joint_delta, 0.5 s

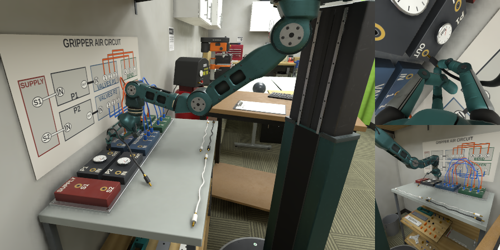R joints 35 44 60 7 -100 -20, 628 -308 956, 71 -10 -69, 67 -21 72, 17, tips 0 29 105, 8 5 150, -10 6 150. Torso joints 726. Base. Camera 588 579 1350, -29 -89 -36, -95 31 0

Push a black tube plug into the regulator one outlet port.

R502494477504532496485t500500500i487493492m514493491 B500500500
